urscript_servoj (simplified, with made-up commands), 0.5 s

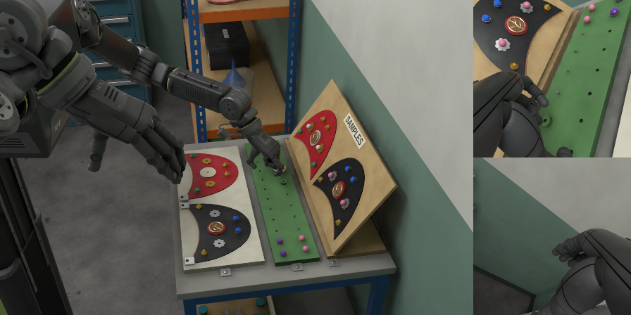R joints 37 122 -8 118 116 -70 20, 365 -389 546, 0 0 -100, 100 0 0, 81, tips 13 -10 103, 18 89 104, 3 90 105, -11 90 102, -24 88 86. L joints 19 42 -36 90 47 -47 -2, 516 231 43, -2 -2 -100, -89 46 0, 35, tips 12 -7 94, 13 -72 94, 6 -36 62, -8 -34 56, -18 -33 51. Torso joints 904. Base. Camera 517 -871 923, -5 80 -60, 100 5 -2
right: servoj([0.6513, 2.1226, -0.1446, 2.0523, 2.0265, -1.2165, 0.3561])
right: rq_move(0)
right: set_thumb([0.013, -0.010, 0.103])
right: set_index([0.018, 0.089, 0.104])
right: set_middle([0.003, 0.090, 0.105])
right: set_ring([-0.011, 0.090, 0.102])
right: set_little([-0.024, 0.088, 0.086])
left: servoj([0.3370, 0.7295, -0.6363, 1.5753, 0.8287, -0.8235, -0.0264])
left: rq_move(145)
left: set_thumb([0.012, -0.007, 0.094])
left: set_index([0.013, -0.072, 0.094])
left: set_middle([0.006, -0.036, 0.062])
left: set_ring([-0.008, -0.034, 0.056])
left: set_little([-0.018, -0.033, 0.051])
set_torso([0.904])
set_base([0.000, 0.000, 0.0000])

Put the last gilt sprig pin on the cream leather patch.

right: servoj([0.6540, 2.1229, -0.1465, 2.0530, 2.0269, -1.2174, 0.3555])
left: servoj([0.4477, 0.7055, -0.6295, 1.2634, 1.0504, -0.7448, -0.2919])
left: set_index([0.012, -0.072, 0.095])
left: set_middle([0.006, -0.037, 0.062])
left: set_little([-0.017, -0.033, 0.050])
set_base([0.000, 0.000, 0.0001])
